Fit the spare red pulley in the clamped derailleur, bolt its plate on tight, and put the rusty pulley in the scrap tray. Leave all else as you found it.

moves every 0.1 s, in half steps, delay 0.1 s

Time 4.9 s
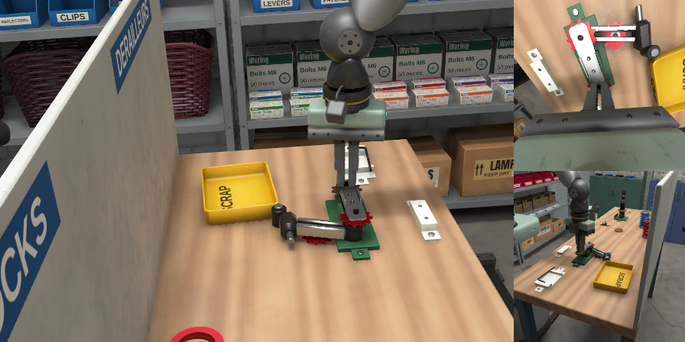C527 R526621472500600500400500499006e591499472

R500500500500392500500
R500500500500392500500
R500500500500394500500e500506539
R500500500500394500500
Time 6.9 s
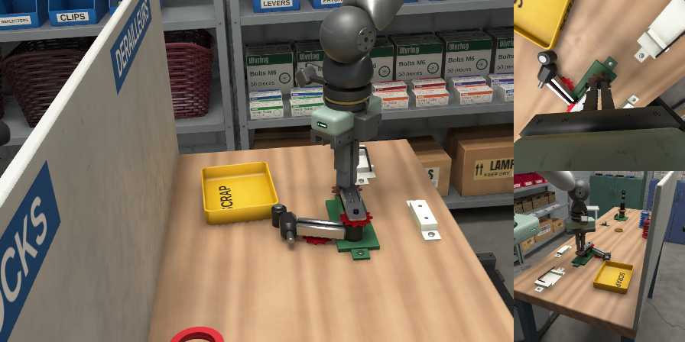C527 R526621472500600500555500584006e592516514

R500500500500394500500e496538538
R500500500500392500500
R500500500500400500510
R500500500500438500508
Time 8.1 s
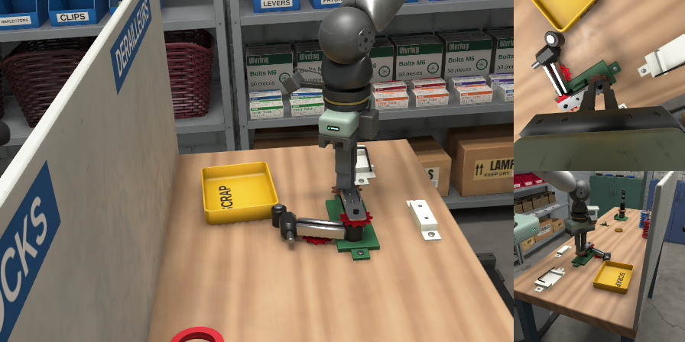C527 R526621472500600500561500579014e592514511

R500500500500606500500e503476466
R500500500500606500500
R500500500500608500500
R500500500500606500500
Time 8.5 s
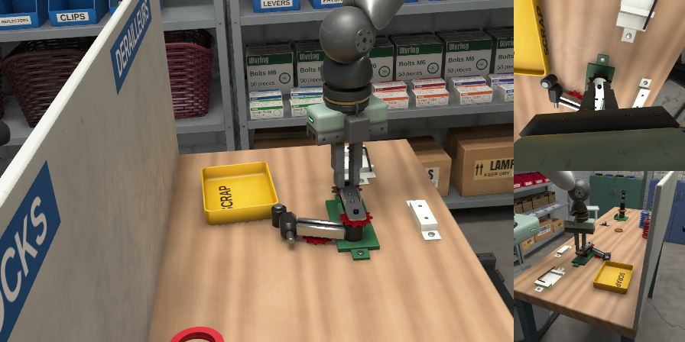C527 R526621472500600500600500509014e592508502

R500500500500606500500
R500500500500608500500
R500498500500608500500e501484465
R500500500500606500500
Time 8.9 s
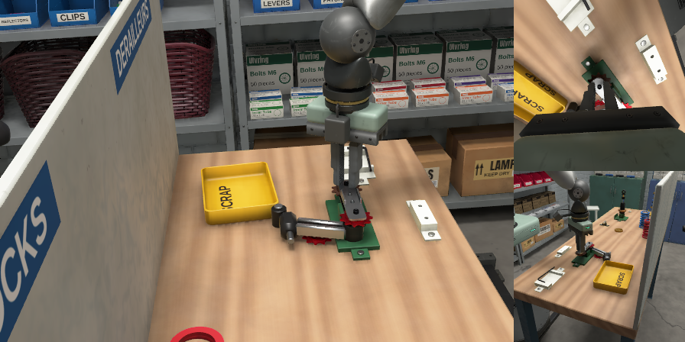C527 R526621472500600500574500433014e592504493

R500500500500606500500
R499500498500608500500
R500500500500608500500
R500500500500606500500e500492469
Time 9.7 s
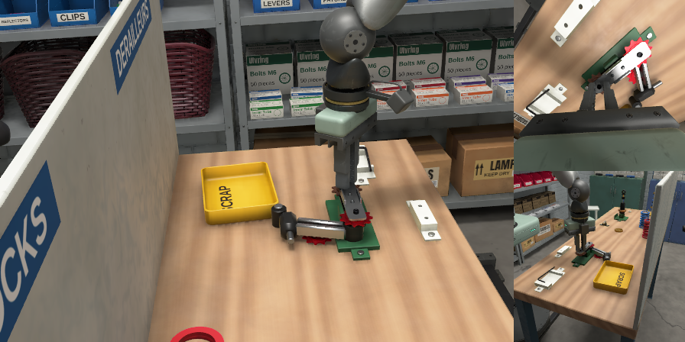C527 R526621472500600500428500431014e592500477

R500500500500608500500
R500500500500608500500e499498473
R500500500500606500500
R500500500500606500500
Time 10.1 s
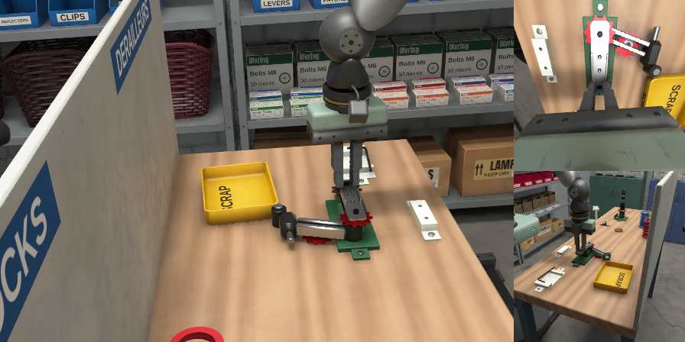C527 R526621472500600500401500517014e591499470

R499500498500608500500
R500500500500608500500
R500500500500606500500
R502500499500606500500
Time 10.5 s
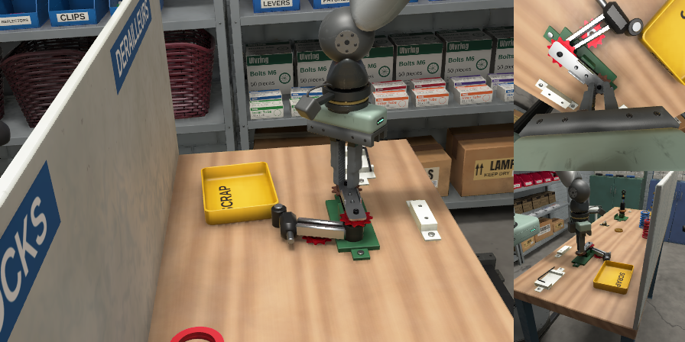C527 R526621472500600500437500578014e591500463

R500500500500600500500e500502475
R500500500500562500500
hold
hold
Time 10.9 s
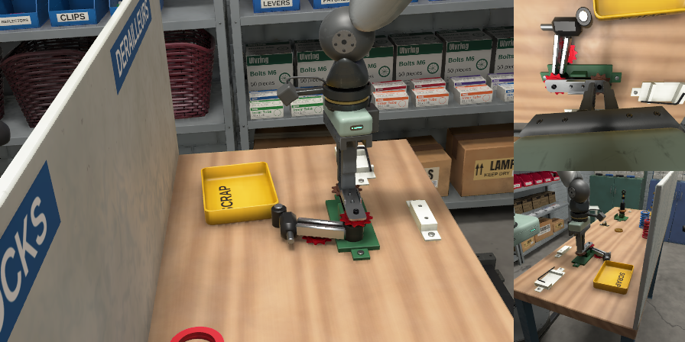C527 R526621472500600499491501600014e591500459

R500500500502500499486
hold
hold
hold
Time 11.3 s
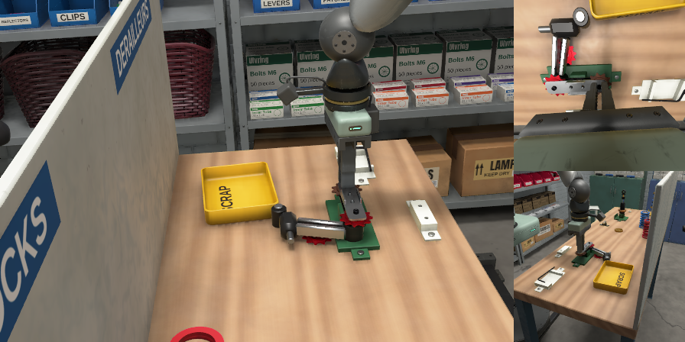C527 R526621472500600500491500600006e591500459

hold
hold
R500500500500454500500
R500500500500408500500
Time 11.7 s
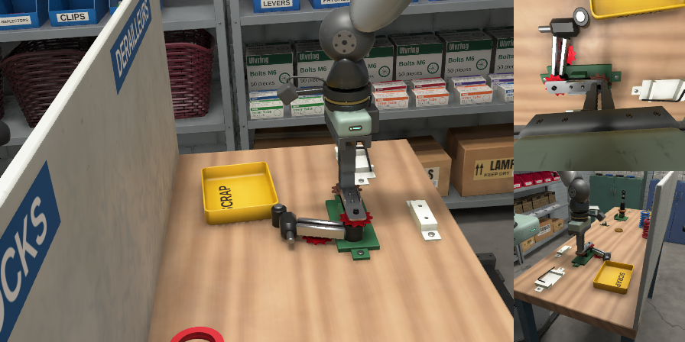C527 R526621472500600501476499597006e591500460

R500500500498394501500
R500500500500392500500
R500500500500392500500
R500500500500394500500e500500539
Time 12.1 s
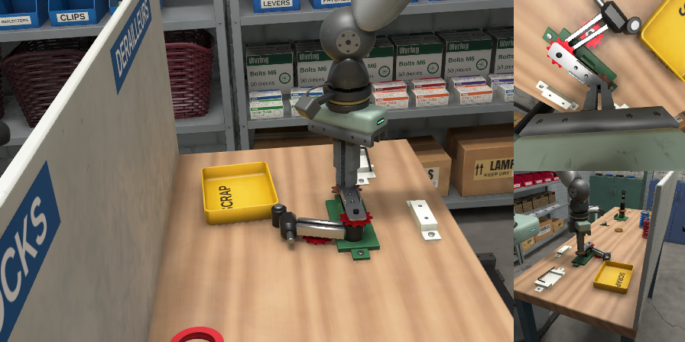C527 R526621472500600500413500549006e591499466

R500500500500394500500
R500500500499392498500
R500500500499392498500
R500500500500394500500
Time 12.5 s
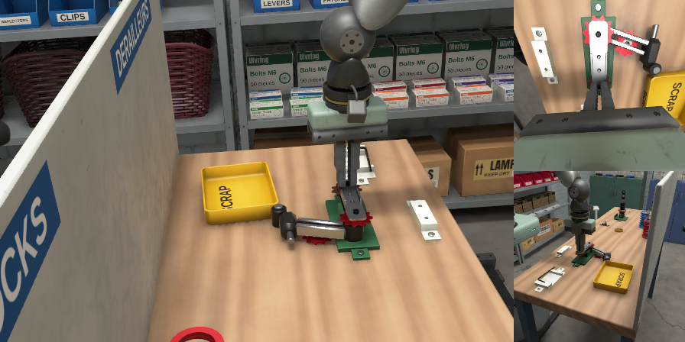C527 R526621472500600500409500459006e592499474

R500500500500394500500
R500500500500394500500
R500500500500392500500e501508541
R500500500500392500500
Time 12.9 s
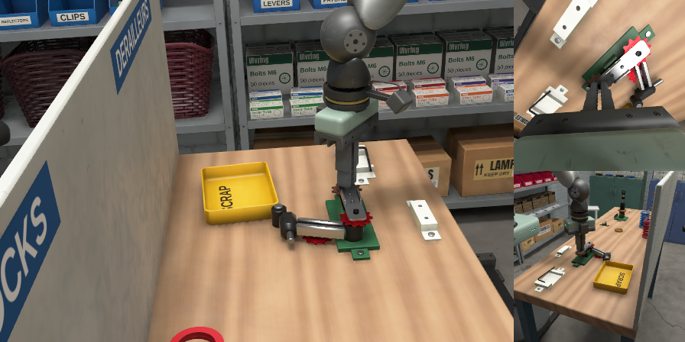C527 R526621472500600501458500409006e592500482

R500500500500394500500
R500500500500394500500
R500500500500392500500
R500500500500392500500
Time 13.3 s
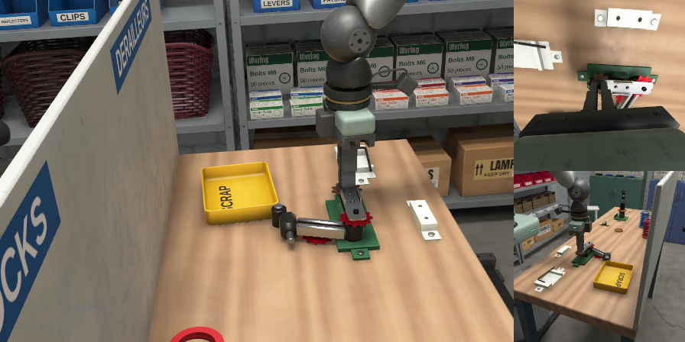C527 R526621472499600500538500408006e592502489

R499500498500392500500e499518544
R499500498500394500500
R499502498499394498500
R499502498500392500500
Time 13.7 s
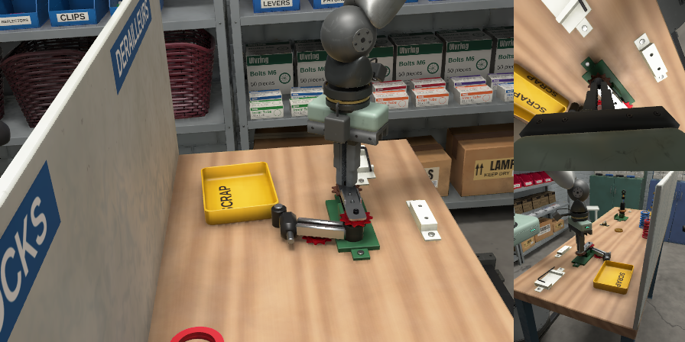C527 R526621472500600500594500465006e592506498

R499502498500392500500
R499502498500394500500e498526546
R499502498500394500500
R499502498499392498500
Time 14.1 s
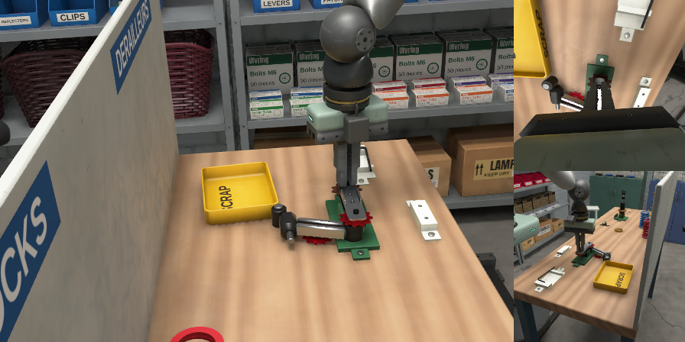C527 R526621472500600501584500554006e592511508

R499502498499392498500
R499502498498394501500
R500502500498392501500e499536542
R500502500498392501500
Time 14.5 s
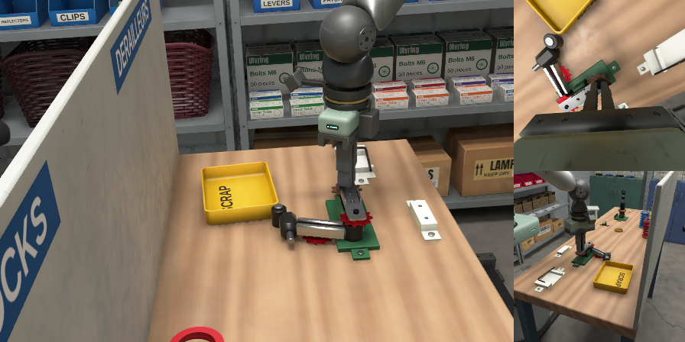C527 R526621472500600500517500599006e592518516

R500502500500392500500
R500502500500400500510e496536532
R500500500499440498508
R500502500499480498500
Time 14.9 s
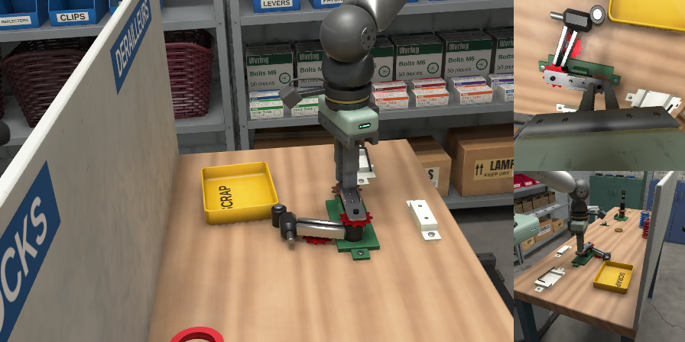C527 R526621472500600500461500592015e591525522

hold
R502502499500508500500
R502502499500546500500
R500500500500586500500
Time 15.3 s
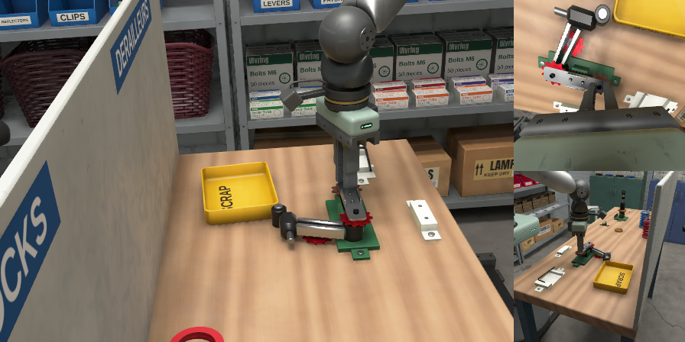C527 R526621472500600500474500597014e591523521

R499498498500604500500e504468470
R500498500500608500500
R500500500500608500500
R500500500500608500500
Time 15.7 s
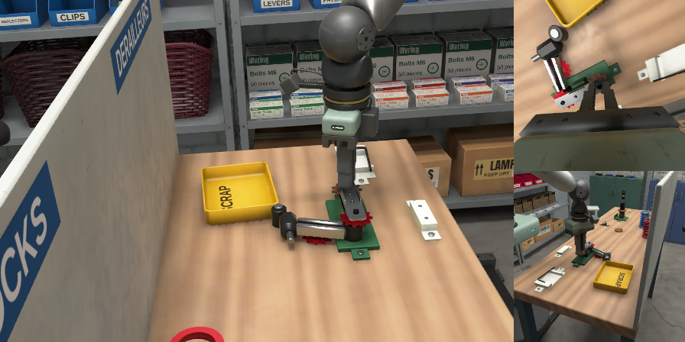C527 R526621472500600500561500579014e592516513

R500500500500606500500e501470465
R500500500500606500500
R500500500500608500500
R500500500500608500500
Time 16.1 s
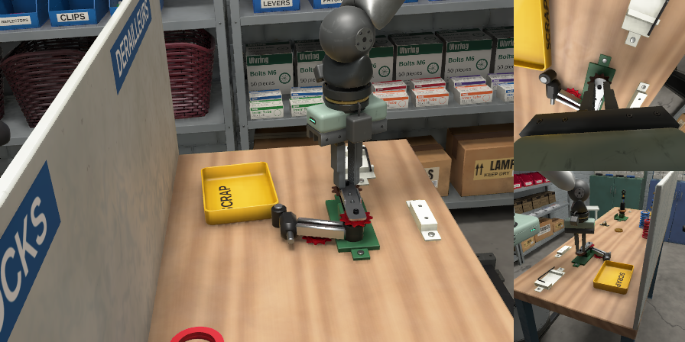C527 R526621472500600500600500509014e592509505

R500500500500606500500e500480463
R500500500500606500500
R500498500500608500500
R500498500500608500500
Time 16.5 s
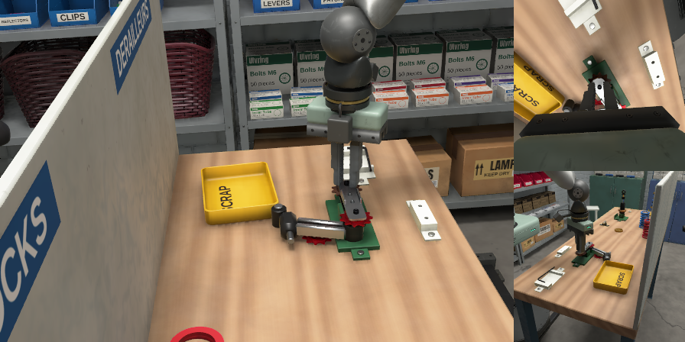C527 R526621472499600500581500441014e592505496

R500500500500606500500
R500500500499606498500e500490467
R500500500499608498500
R500500500500608500500
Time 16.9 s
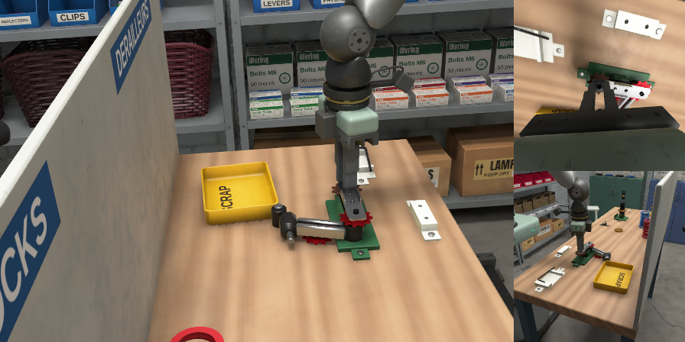C527 R526621472500600500511500401014e592502487

R499500498500606500500
R500500500500606500500
R500500500500608500500e499494471
R502500499500608500500
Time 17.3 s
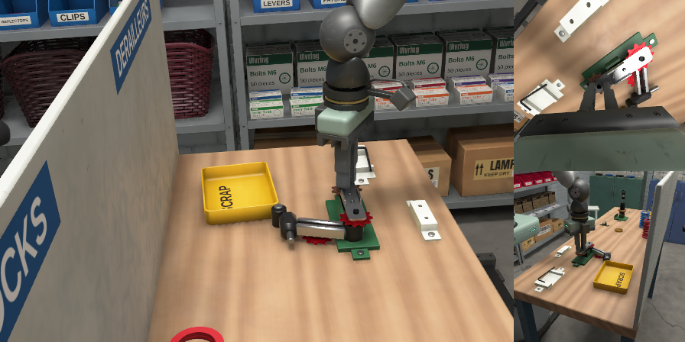C527 R526621472500600500435500424014e592500479

R501500502500606500500
R500500500500606500500
R500500500500606500500
R500500500500608500500
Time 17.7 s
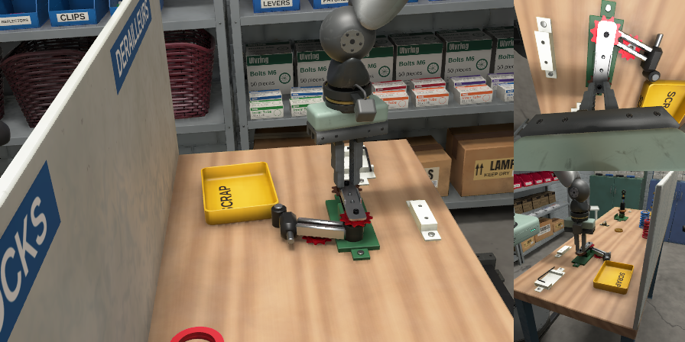C527 R526621472500600500400500496014e592499472

R500500500500608500500
R500500500500606500500e499500473
R500500500500606500500
R500500500500606500500
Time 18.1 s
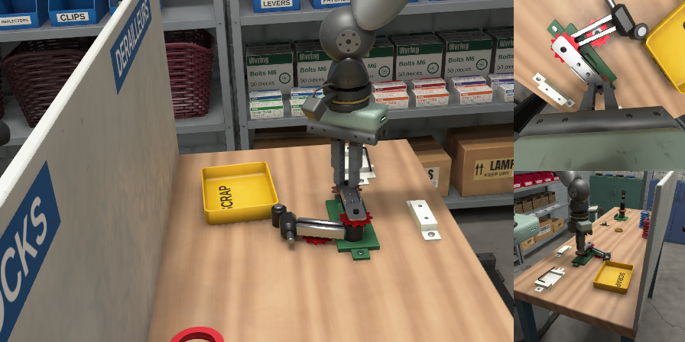C527 R526621472500600500429500571014e591499465

R499500498500606500500
R500500500500600500500
R500500500500562500500
R500500500500520500500
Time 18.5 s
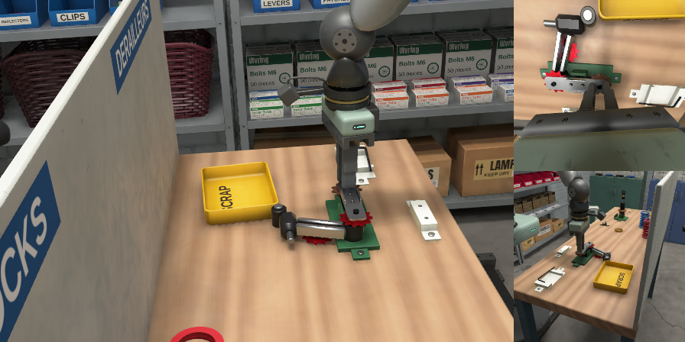C527 R526621471500600500489500599014e591500459

hold
R500500500500500500486
hold
hold
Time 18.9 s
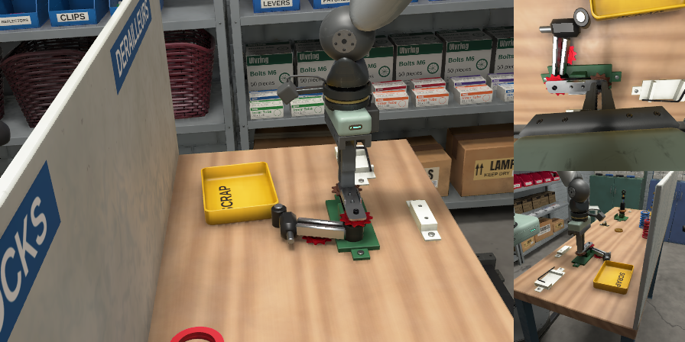C527 R526621472500600500491500600006e591500459

hold
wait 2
R500500500500454500500e501498518
R500502500502408499500
R500500500500394500500
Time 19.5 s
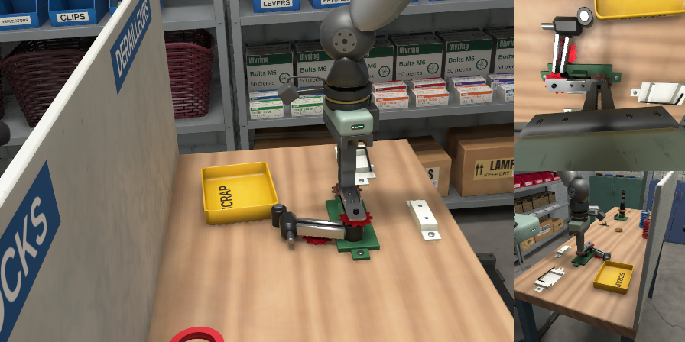C527 R526621472500600500467500594006e591499462

R500500500500392500500
R500502500500392500500
R500502500500394500500e502500539
R500502500500394500500
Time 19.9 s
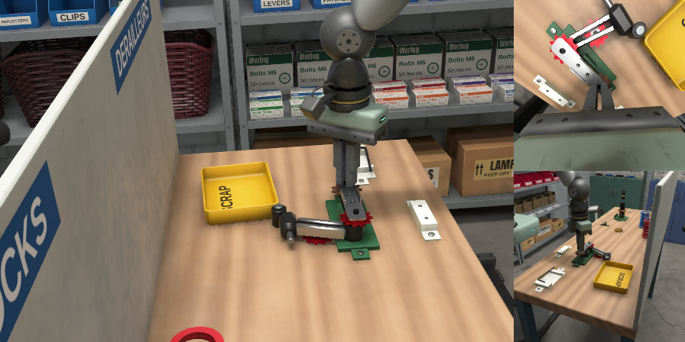C527 R526621472500600500405500530006e592499469

R500502500500392500500
R500502500500392500500
R500502500500392500500
R500502500500392500500
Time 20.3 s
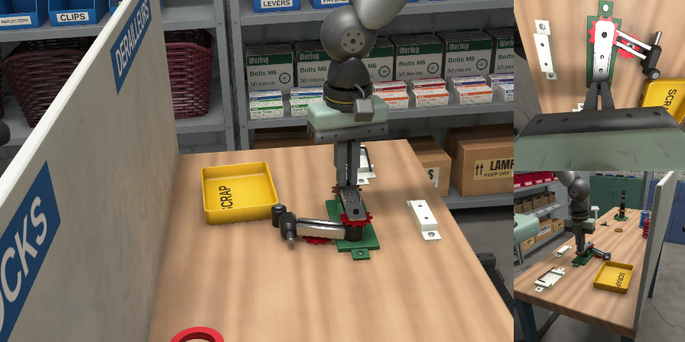C527 R526621472500600500413500450006e592499476

R500502500500394500500
R500502500500394500500e500508539
R498502501500392500500
R498502501500392500500
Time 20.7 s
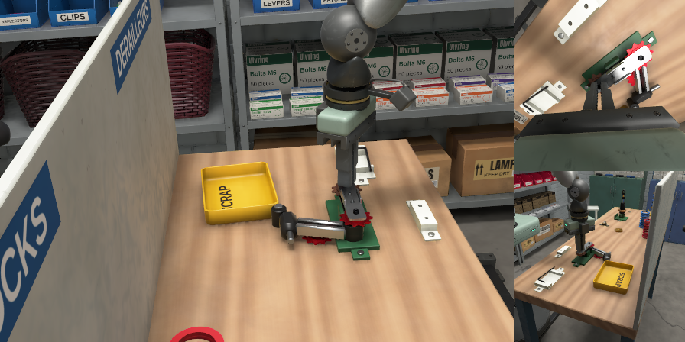C527 R526621472500600500478500402006e592501484

R498502501500394500500
R498502501500394500500
R499502498500394500500e499514542
R499502498500392500500
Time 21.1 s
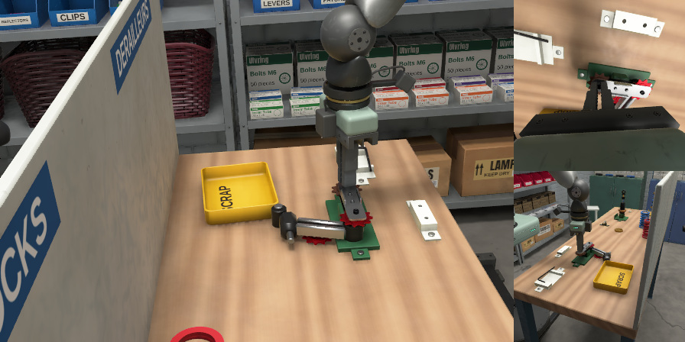C527 R526620472500600500547500412006e592503492

R499502498500392500500
R499502498500392500500
R499502498500392500500e499522544
R499502498500392500500
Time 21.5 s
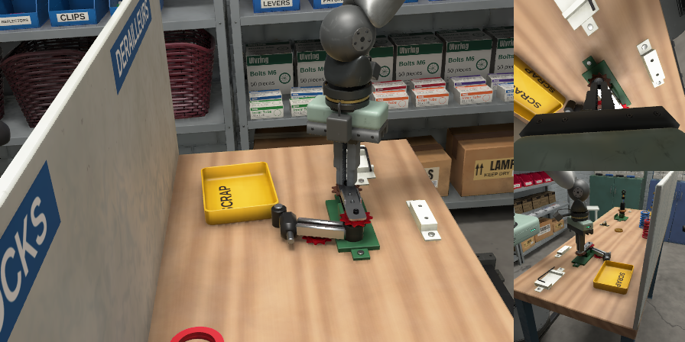C527 R526620472500600500597500475006e592507501

R499502498500394500500
R499502498500394500500
R499502498500394500500e497532544
R499502498500392500500
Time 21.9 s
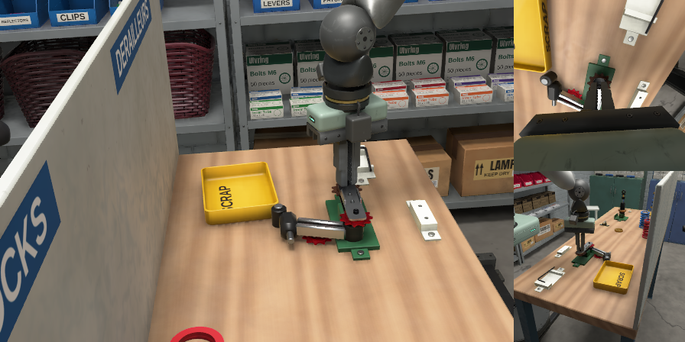C527 R526620472500600500584500554006e592513510

R499502498498392499500
R499502498499392498500
R500502500500392500500
R500502500498394501500e498538538
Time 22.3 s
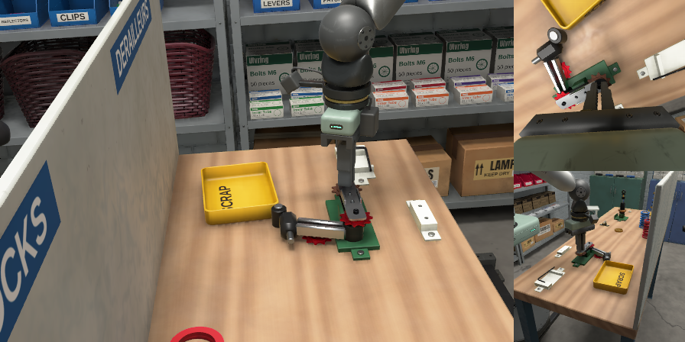C527 R526620472500600501517499599006e592520518

R500502500500400500510
R500502500500438500508
R501502498498486501500
R502500499498544501500
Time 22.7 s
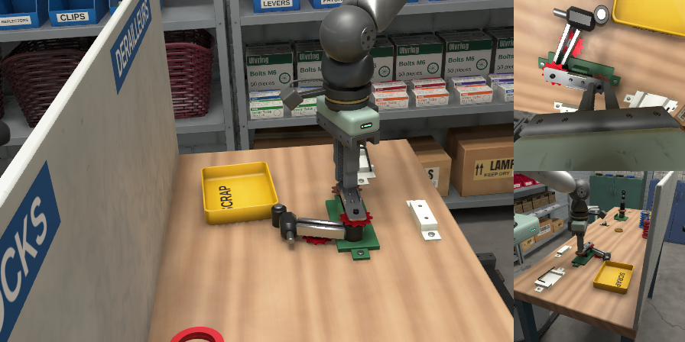C527 R526621472500600500461500592014e591524522

R500500500499588498500e500476477
R499500498499604498500
R500500500500608500500
R500500500500608500500
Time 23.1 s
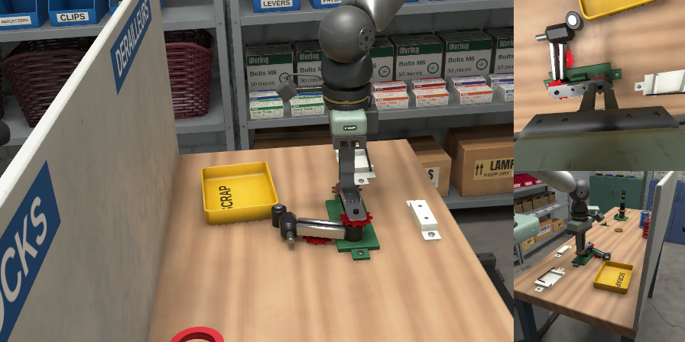C527 R526621472500600500524500597014e592518516

R500500500500606500500e503470466
R500500500500606500500
R500498500500608500500
R500498500500608500500
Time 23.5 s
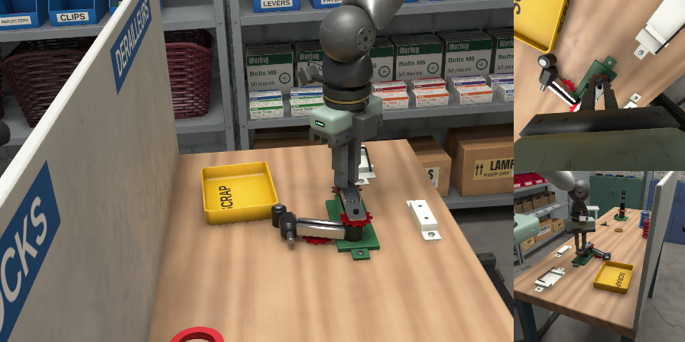C527 R526621472500600499587500549014e592511507

R500500500500606500500e500478463
R500500500500606500500
R500500500500608500500
R500500500500608500500
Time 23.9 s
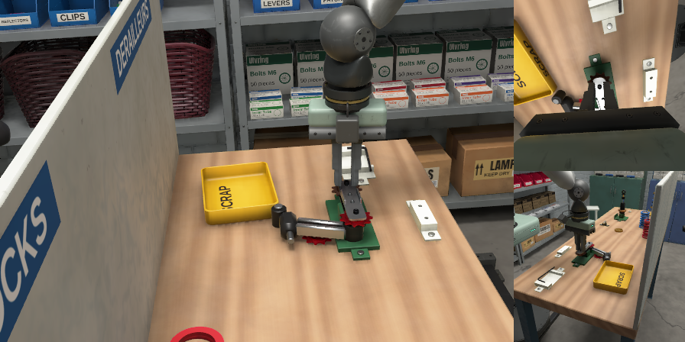C527 R526621472499600500595501469014e593506498

R500500500499606498500
R500500500499606498500e499488465
R500500500500608500500
R500500500500608500500
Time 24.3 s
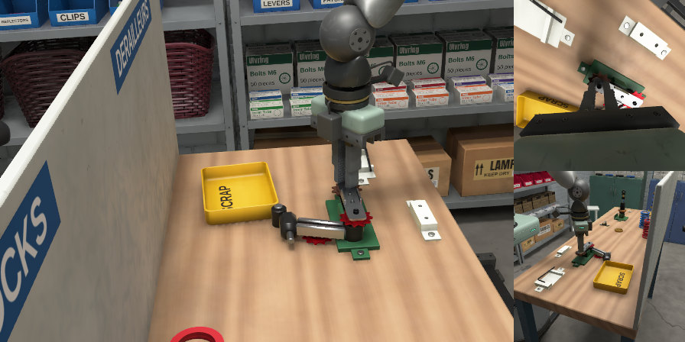C527 R526621472500600500541500409014e592502489

R500498500500606500500
R500500500500606500500e498492469
R500500500500608500500
R500500500500608500500
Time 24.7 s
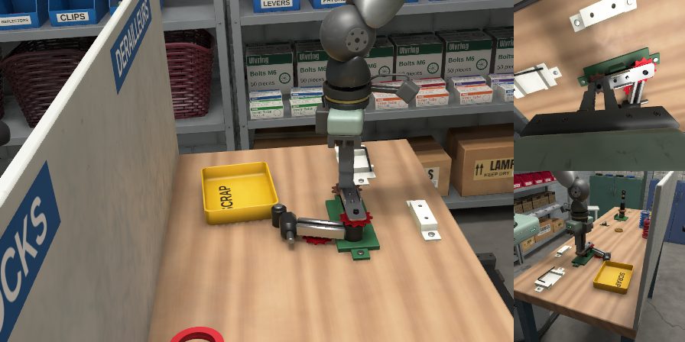C527 R526620472500600500461500408014e592500482

R500500500500606500500
R500500500500606500500
R500500500500608500500
R500500500500608500500e499498473
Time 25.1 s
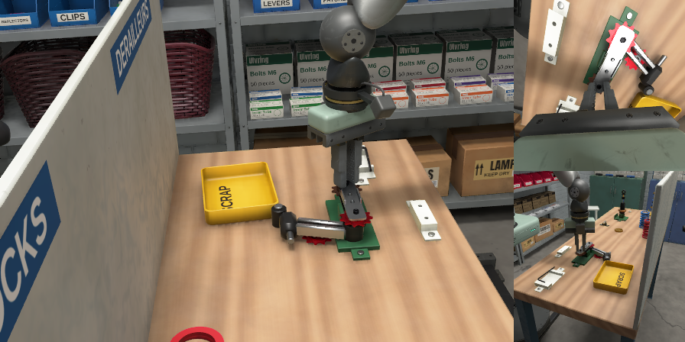C527 R526620472500600500406500466014e592499473

R500500500500606500500
R500500500500606500500
R500500500500608500500
R500500500500606500500
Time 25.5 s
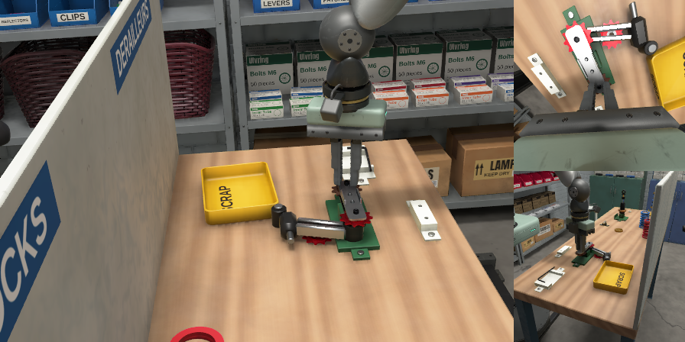C527 R526620472500600500411500546014e591499467

R500500500500606500500
R500500500500608500500
R500500500500600500500e500502475
R500500500500560500500
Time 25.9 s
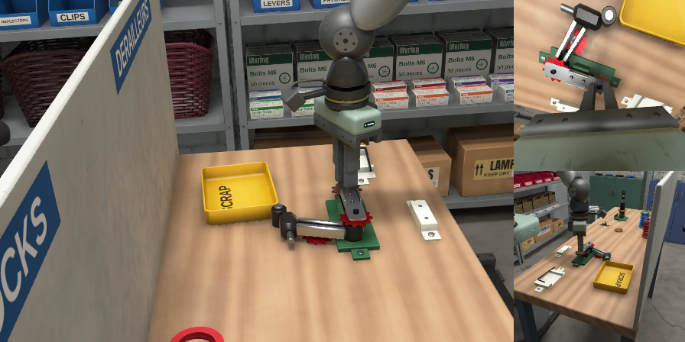C527 R526620472500600500473500596014e591500460

R502500501500520500500
hold
R499500498500500500486
hold
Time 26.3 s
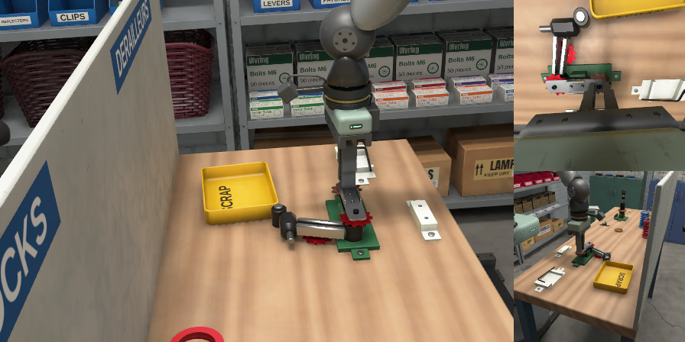C527 R526620472500600500491500600008e591500460

hold
hold
hold
hold
R500502500500454500500
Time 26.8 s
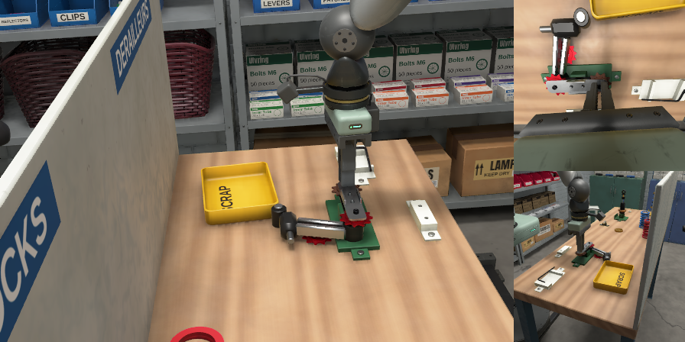C527 R526620472500600500491500600006e591500460

R500500500500408500500
R500500500500392500500
R500500500500392500500
R500500500500394500500
